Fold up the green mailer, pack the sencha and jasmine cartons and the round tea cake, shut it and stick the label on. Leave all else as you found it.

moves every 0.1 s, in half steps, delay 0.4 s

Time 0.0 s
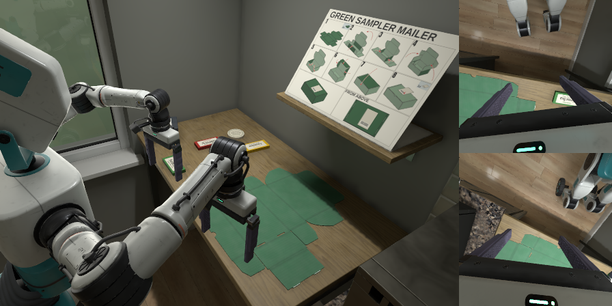C534 R503653374500600500424500565128e463597311 L449665463500600500424500564128e380608489

hold
R500496500 L500496500
R500486500e500486500 L500486500e500486500
R500472500e500470500 L500472500e500470500
R500460500e500460500 L500460500e500460500
R500450500e500456502 L500452500e500456498
R500450500e500456502 L500452500e500456498
R500456500e500458500 L500454500e500458498
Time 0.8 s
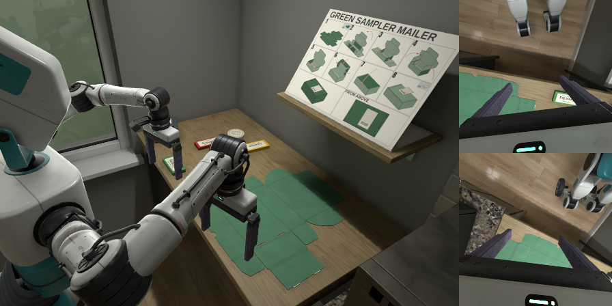C534 R503650374500600500424500565128e463596311 L449663463500600500424500564128e380607489

R500460500e500460500 L500458500e500458500
R500460500e500460500 L500460500e500460500
R500460500e500460500 L500460500e500462500
R500462500e500460500 L500462500e500462500
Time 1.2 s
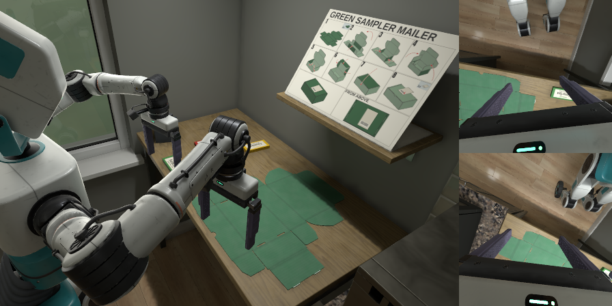C534 R503640374500600500424500565128e463586312 L449652463500600500424500565128e380598489

R500462500e500460500 L500462500e500460500
R500460500e500460500 L500460500e500460500
R500462500e500460500 L500462500e500460500
R500464500e500462498 L500464500e500462502
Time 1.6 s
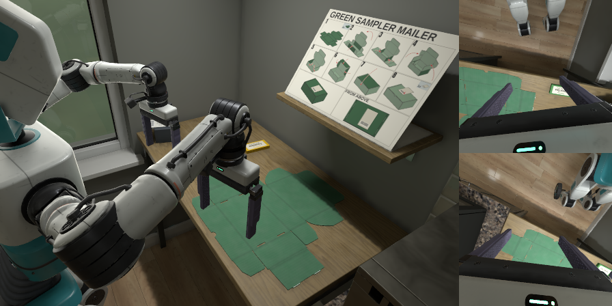C534 R503631374500600500424500565128e463577312 L449643463500600500424500565128e380589489

R500472500e503464496 L500472500e499464504
R500486500 L500486500
hold
hold
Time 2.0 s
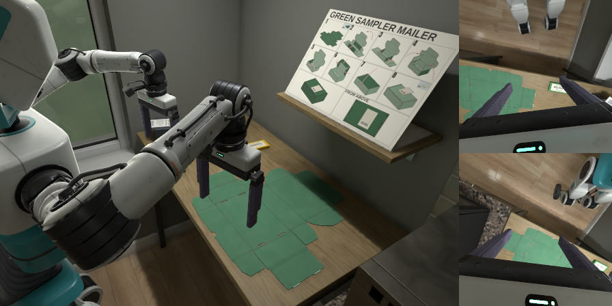C534 R503622374500600500424500565128e462568312 L449635463500600500424500564128e380580489

hold
hold
hold
B505500496
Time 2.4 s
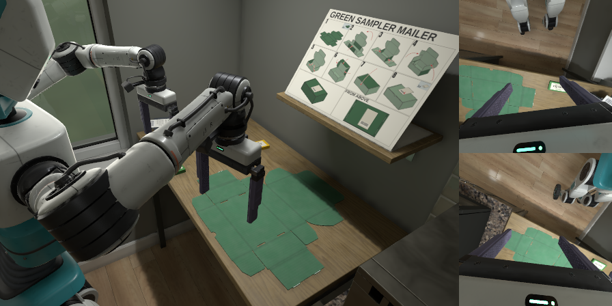C534 R503620374500600500424500565128e463564311 L449632463500600500424500564128e380575489

B517500484
B533499470
L506502503 B545498459
R506502501 B552498453
B551498453
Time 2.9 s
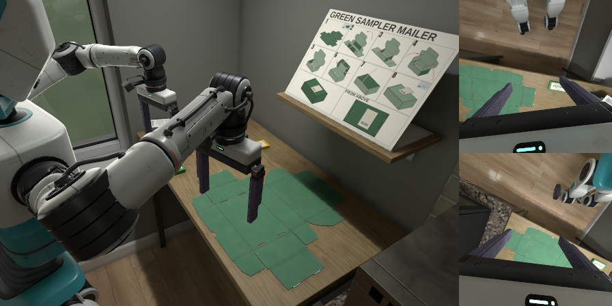C534 R503619374500600500424500565128e463564311 L450632463500600500424500565128e381575490

R498500498 B545498459
B533499470
B517500484
R496498501 L494498499 B505500490
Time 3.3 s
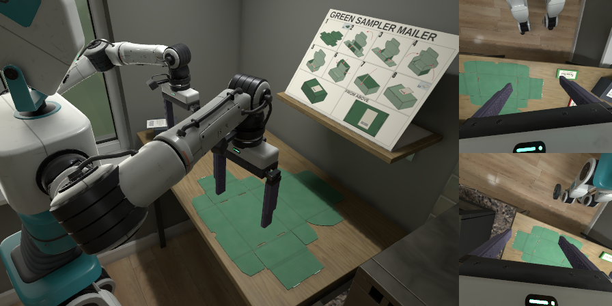C534 R513619371500600500432500573128e465564314 L470632466500600500432500573128e404575500

B503500481
R498498498 B508499464
L506502499 B514499449
B518499442
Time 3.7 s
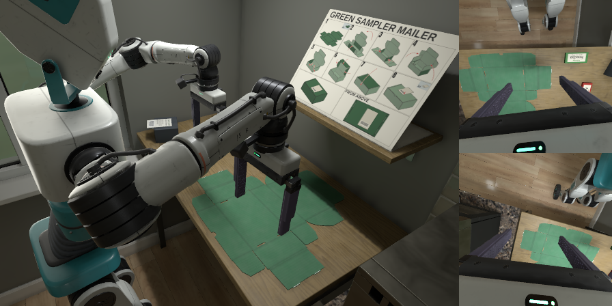C534 R521620368500600500439500579128e468564316 L488632467499600500439500579128e425575507

R500500498 L500500498 B518500442
B515500449
B510500463
B505499482
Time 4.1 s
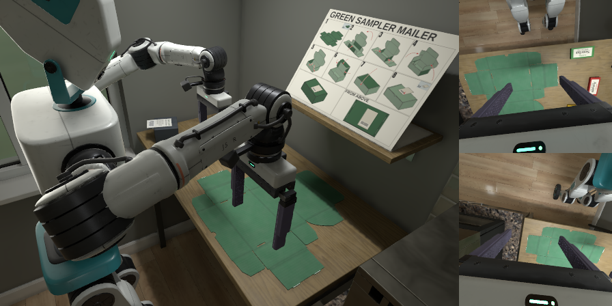C534 R518619357500600500447500585128e460564310 L495632458500600500447500585128e437575505

R500500502 L500500502 B497500490
R499498504 L499500504 B488500482
R496498499 B478501465
L495496495 B470501450
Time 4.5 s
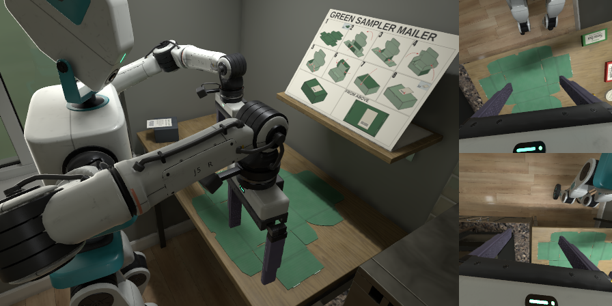C534 R513620342500600500461500592128e449564304 L506632445500600500461500592128e456575500

L497498493 B464502439
B461502434
R498498500 B461502435
B465502441
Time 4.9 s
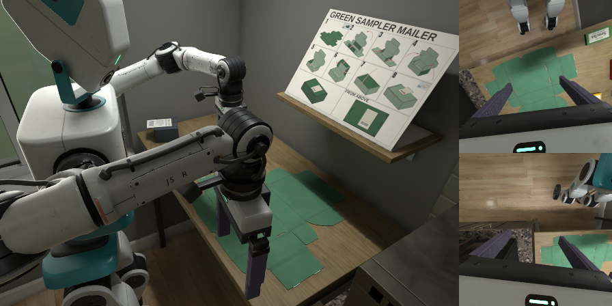C534 R504619334500600500467500594128e438564300 L503632437500600500467500594128e456575495

B472502451
R504500503 B480501466
B490500483
R506502503 L504502503
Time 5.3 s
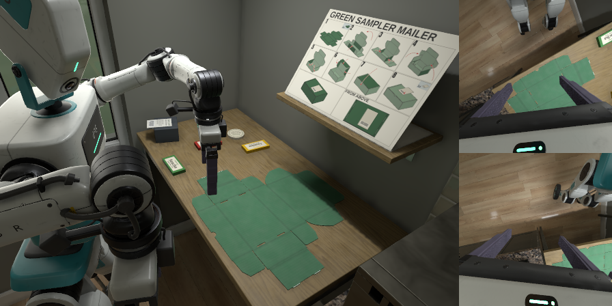C534 R469619309500600500486500599128e397564289 L488632411500600500486500599128e454575477

hold
L502500502
hold
R498498500
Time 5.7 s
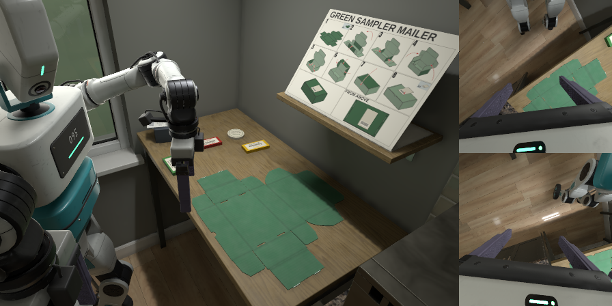C534 R447619299501600500497500600128e374564287 L477632398500600500497500600128e451575467

hold
hold
hold
R503502505500500498460 L502500500498498500460
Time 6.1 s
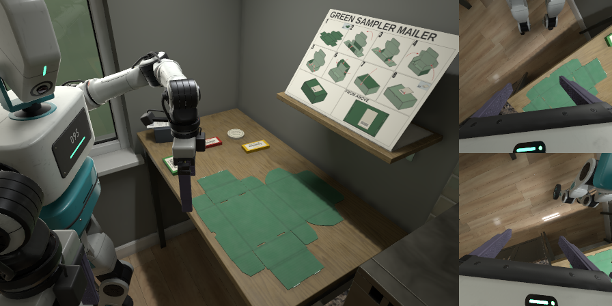C534 R448620299500600500497500600128e375564287 L478632399500600500497500600128e451575468

R524516527504498489460 L515506507490490500460
R545532553508494475460 L532514516482480501460
R563552578515488464500 L553522524469470501500
R575566593520482455460e494572466 L566526528459462501460
